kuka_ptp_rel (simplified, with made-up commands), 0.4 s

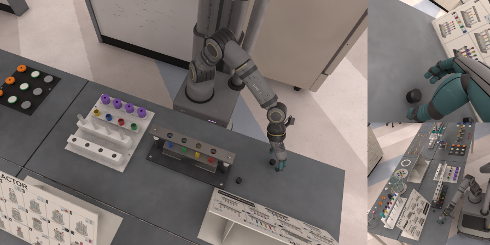R joints -40 16 23 104 -41 34 56, 330 410 37, -1 0 -100, 83 56 0, 56, tips 13 5 105, 20 74 105, 5 73 105. Torso joints 377. Base. Camera 830 205 990, -47 -17 -86, -38 93 2

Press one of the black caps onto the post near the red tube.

PTP_REL {A1 -1.20, A2 1.33, A3 -1.28, A4 1.41, A5 -2.95, A6 -2.10, A7 3.26}
GRIP(46.3)
SET_thumb({thumb_x 0.0, thumb_y 3.7, thumb_z 0.0})
SET_index({index_x 0.2, index_y -4.6, index_z 0.0})
SET_middle({middle_x -0.1, middle_y -4.7, middle_z 0.0})
